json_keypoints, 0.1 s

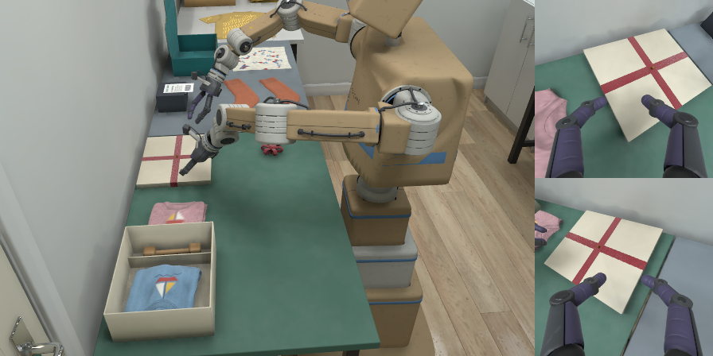R 590 -300 893, 50 48 -72, 50 -84 -21, 51, tips 0 -34 146, 0 34 146. L 581 -44 879, 55 -40 -73, -39 -90 20, 51, tips 0 34 146, 0 -33 147. Base. Camera 347 1116 1694, 0 -80 -60, -100 1 -1
{"right": {"points": [530.4, -357.5, 979.4, 572.5, -270.2, 900.3, 607.9, -329.8, 885.1], "thumb": [0.0, -34.0, 145.7], "index": [0.0, 33.6, 146.5]}, "left": {"points": [514.6, 3.5, 966.9, 567.5, -76.0, 886.0, 594.8, -12.2, 872.2], "thumb": [0.0, 34.0, 145.8], "index": [0.0, -33.3, 146.9]}, "base": [0.0, 0.0, 0.000]}

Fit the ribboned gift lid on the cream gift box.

{"right": {"points": [531.8, -357.3, 977.6, 573.8, -269.9, 898.5, 609.3, -329.8, 883.2], "thumb": [0.0, -34.1, 145.7], "index": [0.0, 33.9, 146.1]}, "left": {"points": [515.0, 4.5, 965.2, 568.0, -74.9, 884.4, 595.3, -11.2, 870.7], "thumb": [0.0, 34.1, 145.8], "index": [0.0, -33.4, 146.8]}, "base": [0.1, -0.2, 0.000]}
